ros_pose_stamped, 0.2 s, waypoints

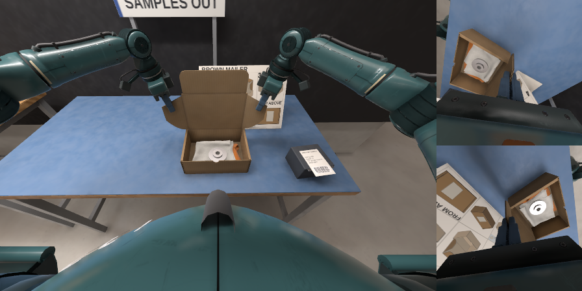R 572 -154 216, 10 21 -97, -93 36 -1, 2. L 568 174 214, 9 -19 -98, 93 37 1, 2. Base. Head 0 49. Camera 108 0 526, 66 0 -75, 0 -100 0
right_pose: {position: {x: 0.5725, y: -0.1542, z: 0.2163}, orientation: {x: -0.563, y: 0.818, z: 0.060, w: 0.100}}
right_gripper: {position: 0.0023}
left_pose: {position: {x: 0.5680, y: 0.1735, z: 0.2141}, orientation: {x: 0.559, y: 0.822, z: -0.053, w: 0.089}}
left_gripper: {position: 0.0023}
base: {forward: 0.0000, left: 0.0000, turn_left: 0.000}
head: {pan: -0.001, tilt: 0.848}

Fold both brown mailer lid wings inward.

right_pose: {position: {x: 0.5589, y: -0.1457, z: 0.2163}, orientation: {x: -0.436, y: 0.893, z: 0.047, w: 0.104}}
right_gripper: {position: 0.0002}
left_pose: {position: {x: 0.5544, y: 0.1652, z: 0.2141}, orientation: {x: 0.431, y: 0.896, z: -0.042, w: 0.092}}
left_gripper: {position: 0.0000}
head: {pan: -0.001, tilt: 0.847}
